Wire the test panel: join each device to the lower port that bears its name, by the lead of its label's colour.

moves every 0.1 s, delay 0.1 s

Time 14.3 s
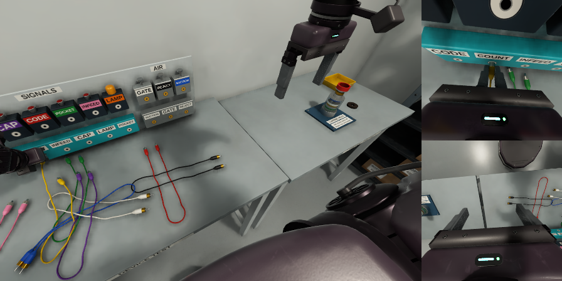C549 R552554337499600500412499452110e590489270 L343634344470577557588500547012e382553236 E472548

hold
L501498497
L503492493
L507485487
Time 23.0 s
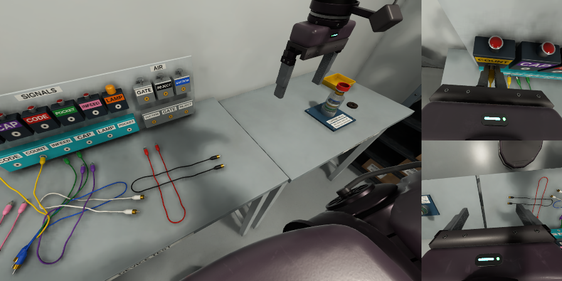C549 R552554337499600500412499452110e589489271 L324603336470577557588500548012e380542230 E472548

E502500
E518502
E547505
E581508
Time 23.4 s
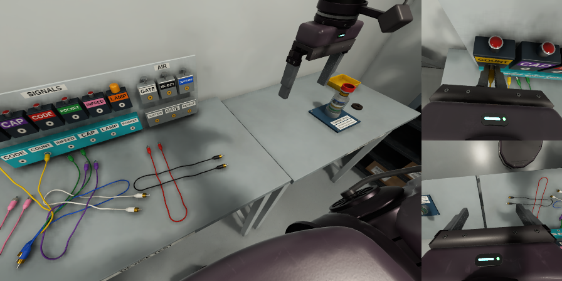C549 R560554333499600500409499459110e593489264 L333603349474576559591500541012e381542239 E476548

E607510
E618511
E611511
E587509
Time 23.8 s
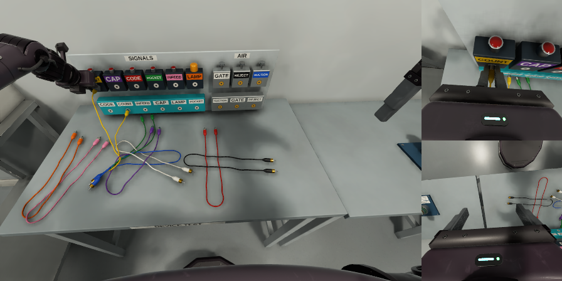C552 R601553295499600500400499506110e599488218 L408602414504576564600500494012e399541294 E504551

E552505
hold
hold
hold
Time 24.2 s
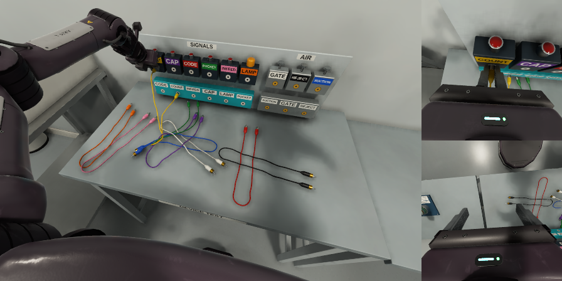C553 R611552276499600500403499523110e595488201 L442601428515576563597500477012e412541311 E514552

hold
hold
hold
L499500497499500500510
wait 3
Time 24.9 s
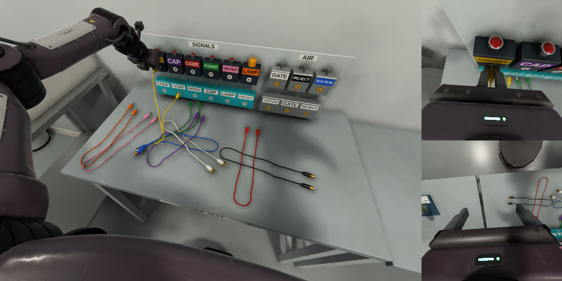C553 R612552276499600500403499524110e595488201 L442601428516577562597499476012e413541312 E514552

hold
hold
L500497497
L499491492
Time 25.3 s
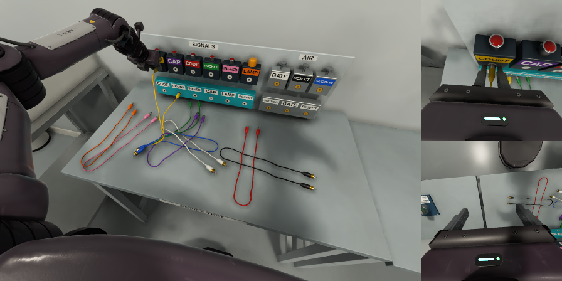C553 R612552276499600500403499524110e595488202 L442602428516577562597499476022e413540312 E514552

L497484487
L495478482
L495476480e485488487
L496479483
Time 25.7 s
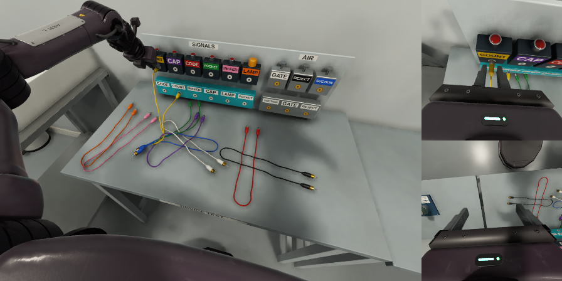C553 R612552276499600500403499524110e595488201 L441594422515577562597499477022e405536306 E514552

L498486488
L500493494
hold
hold
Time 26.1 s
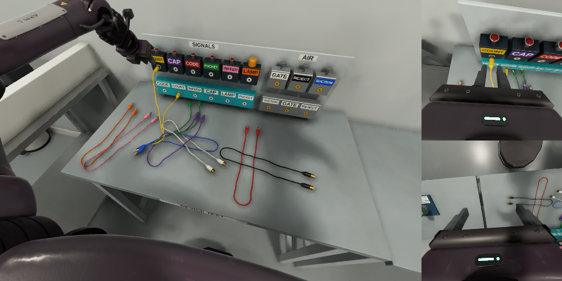C553 R612552276499600500403499524110e595488202 L440589418515577562597499477022e403535305 E514552

L500499498
B500499500
B500493500
B500483500
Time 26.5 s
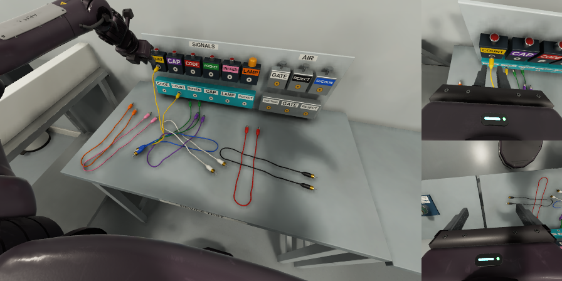C553 R612552276499600500403499524110e595488202 L440590418516577562597499477022e403535304 E514552

B500471500
B501461500
B501452499
B501446499
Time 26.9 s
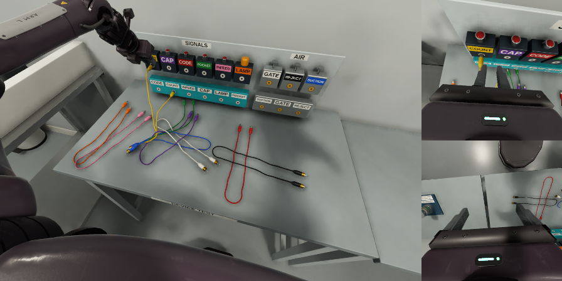C553 R613552276500600500403500524110e597488201 L441590418516577562597499476022e405535304 E514552

B501442500
B501441500
B500441500
B500444500
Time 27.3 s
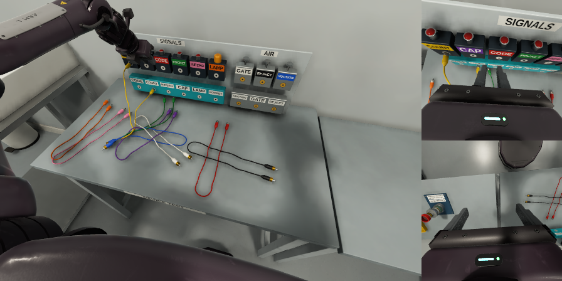C553 R612552276499600500403499523110e595488202 L440589418515577562597499476022e403535305 E514552

B501449500
B501456499
B501464499
B500474500
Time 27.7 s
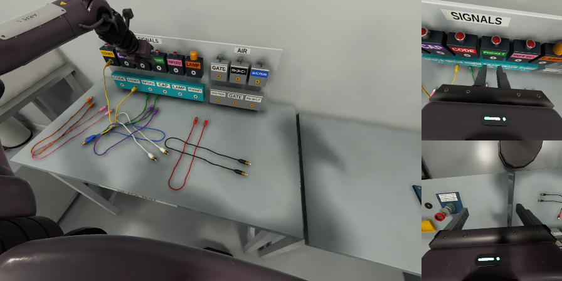C553 R611553276499600500403499523110e596488202 L440589418515577562597500477022e404535305 E514552

B500486500
hold
hold
hold
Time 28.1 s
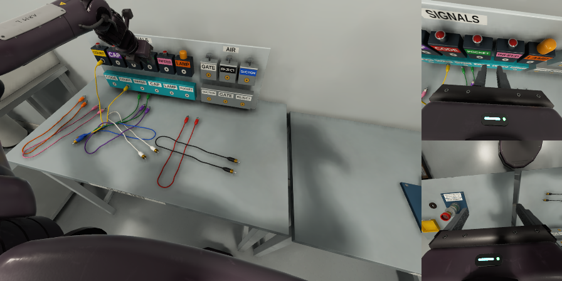C553 R611553276499600500403499523110e594488202 L439589418515577562597500477022e402535305 E514552

hold
hold
hold
hold
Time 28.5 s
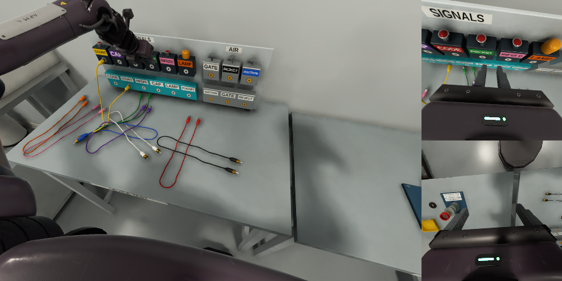C553 R612552276499600500403499524110e595488202 L440590418516577562597499476022e403535304 E514552

hold
hold
L506503492500504500500
L514506484500509500500
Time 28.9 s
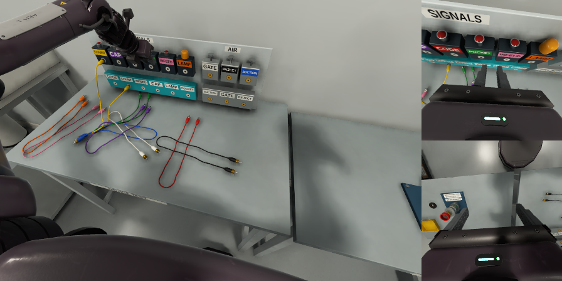C553 R612552276499600500403499524110e595488202 L440590418516577562597499476022e402535304 E514552

L520509477500514500500
L524512472500517500500
L526514470500518500500
L527514470500518500500
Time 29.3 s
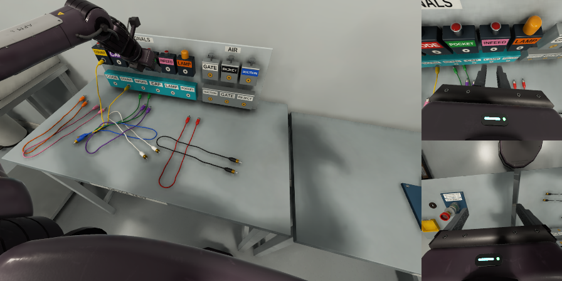C553 R612552276499600500403499524110e595488202 L450595408529577557589500455022e397538300 E514552

L528514469500519499500
L528514469500519499500
L528515469500519500500
L528514469500519500500
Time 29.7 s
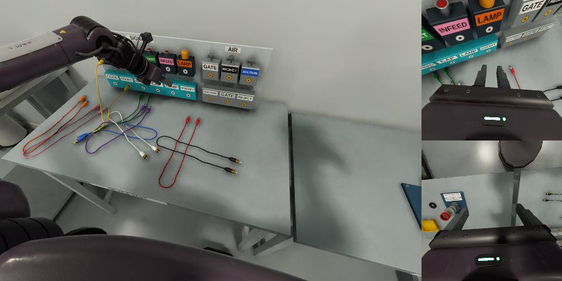C553 R612552276499600500403499524110e595488202 L462601394544577546573499431022e393541297 E514552

L527514469500519500500e501501501
L527514470500519500500e501500502
L527513470500518499500e505502505
L527514469500518499500e506503506
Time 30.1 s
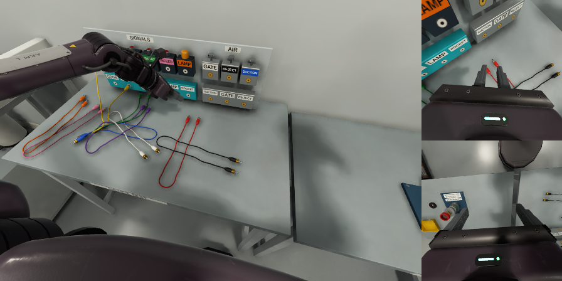C553 R612552276499600500403499524110e595488202 L475608381556577532550500413022e393541297 E514552

L527515469500519500500e508501508
L528514470500519500500
L528514470500519500500
L527514469500519500500
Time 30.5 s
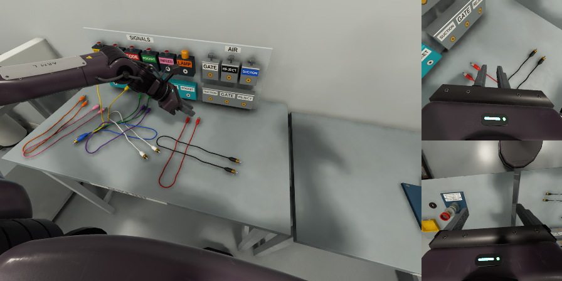C553 R612552276499600500403499524110e595488202 L487615368563577515523500403022e397542301 E514552

L527514469500518500500
L527514469500518500500
L527514469500519500500
L527514470500519499500
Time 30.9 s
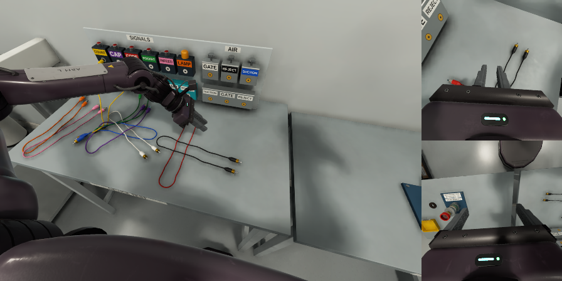C553 R612552276499600500403499524110e595488202 L498621357564577499498500400022e402543305 E514552

L526514471500518499500
L524512473500516500500
L519509478500513500500
L513507484500510500500
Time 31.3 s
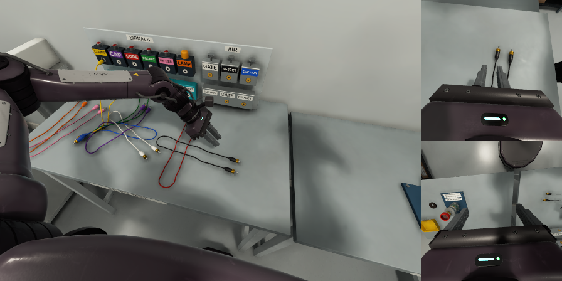C553 R612552276499600500403499524110e595488202 L510627343561576479468500405022e413544312 E514552

L506503491
hold
hold
hold
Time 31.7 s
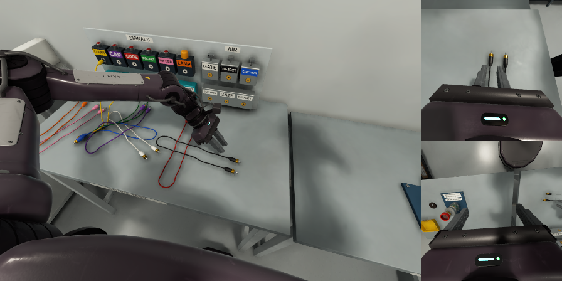C553 R612552276499600500403499524110e595488202 L513629340560576475462500407022e414544313 E514552

hold
hold
L505507498501501500500
L511514496
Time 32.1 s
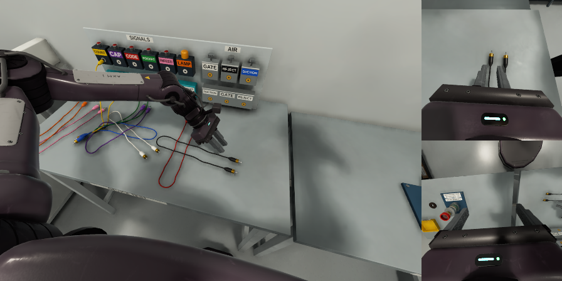C553 R612552276499600500403499524110e595488202 L514630340560577476462500408022e415545314 E514552

L516520494500501500500
L518521493
L515519494500501500500
L511514495
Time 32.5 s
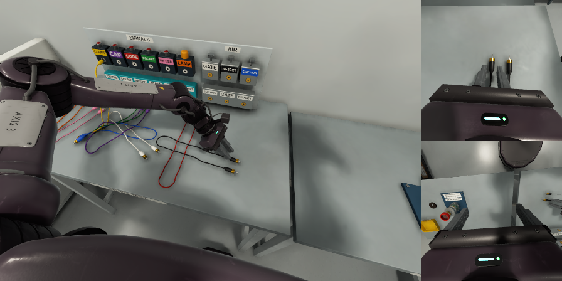C553 R612552276499600500403499524110e595488202 L520638338559577475461500408022e421549316 E514552

L508510495
L506508495
L503505498
hold
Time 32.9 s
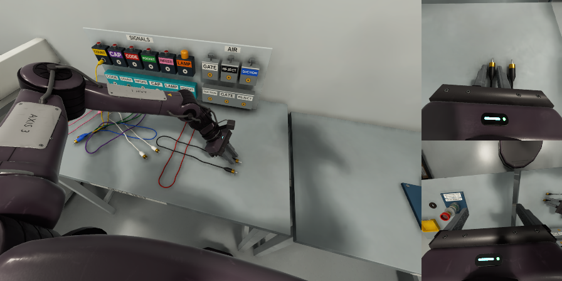C553 R612552276499600500403499524110e595488202 L524643336559577474460500408022e425552318 E514552

hold
L499499499500500500478
hold
hold
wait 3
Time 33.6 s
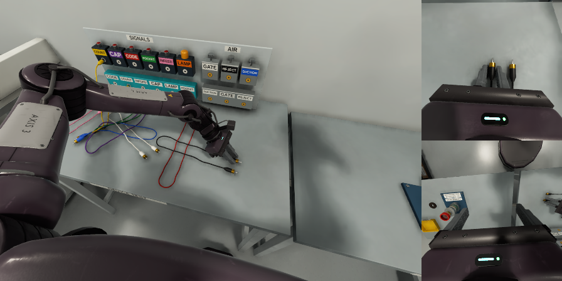C553 R612552276499600500403499524110e595488202 L524643336559577474460500408013e425552318 E514552

hold
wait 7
L496488502500498500500e497491500
L494478506500496500500
L495477513501491500500
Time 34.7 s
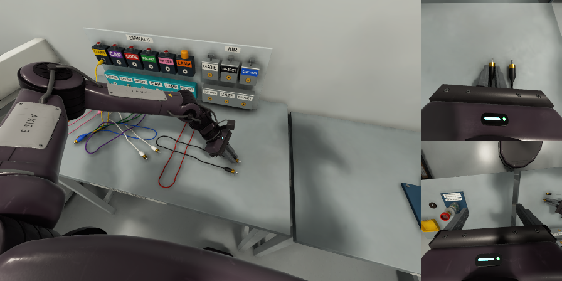C553 R612553276499600500403499523110e595488202 L523640337560577476462500407012e423549317 E514552

L498481518500485500500
L501487520500482499500
L503494520500482499500
L504498520500482500500
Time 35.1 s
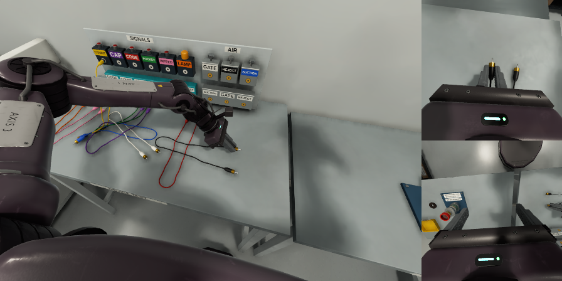C553 R612553276499600500403499523110e595488202 L523633345564576490484500401012e419549316 E514552

L505499519500481500500
L505499518500481500500
L504498519501482500500
L505498519501482500500
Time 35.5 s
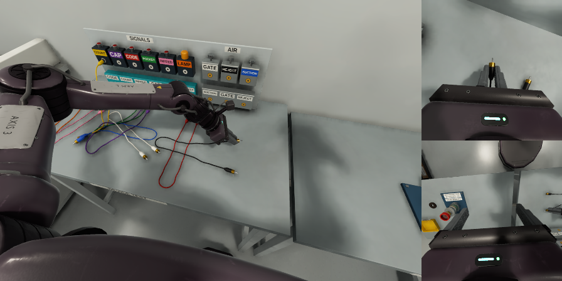C553 R612553276499600500403499524110e595488202 L526633354564576508513500401012e419552316 E514552

L505499519500482500500
L505499519500482500500
L504499519500482500500
L504499519500482500500
